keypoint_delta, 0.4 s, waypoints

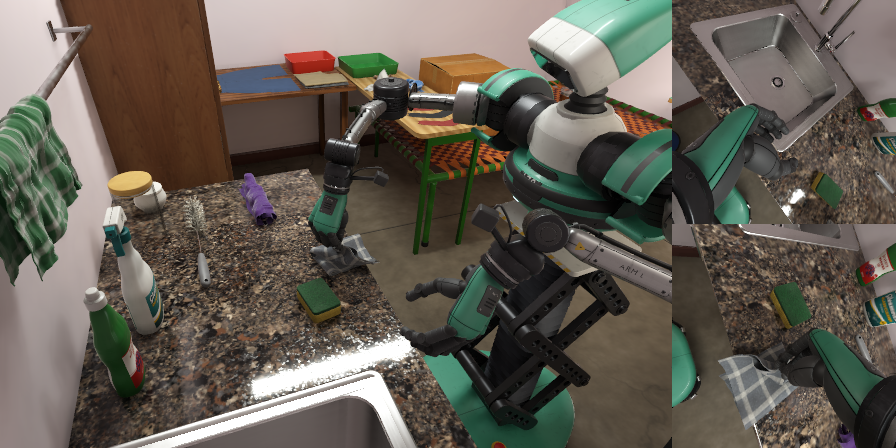R 3 620 813, 17 94 29, -50 33 -80, 0, tips 14 54 121, 23 54 126, 4 43 123, -13 47 121, -28 49 109. L 111 484 456, -67 57 47, 15 -51 85, 40, tips 15 -19 125, 21 -74 125, 4 -75 125, -13 -75 121, -27 -77 109. Base. Camera 826, -1 57 82, 100 1 0

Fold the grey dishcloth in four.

R490513473498489526503493525t506526483i496477489m502493496r500500500l500500500 L500500500501498504499502496t500500500i500500500m500500500r500500500l500500500 B500500500
